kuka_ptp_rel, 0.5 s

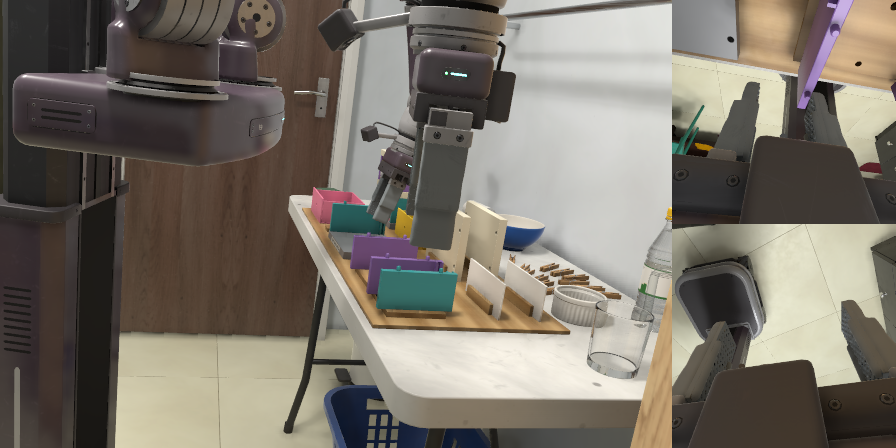R joints 38 18 17 109 0 36 -38, 344 -407 1021, 0 0 -100, 0 -100 0, 94. L joints 26 40 28 100 -6 30 -4, 315 325 863, -29 -8 -95, 26 -96 0, 42. Torso joints 763. Base. Camera 299 -908 1124, -5 97 -23, 99 8 11

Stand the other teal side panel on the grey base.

L: PTP_REL {A1 -19.31, A2 -0.60, A3 0.53, A4 0.32, A5 11.91, A6 -0.33, A7 8.03}
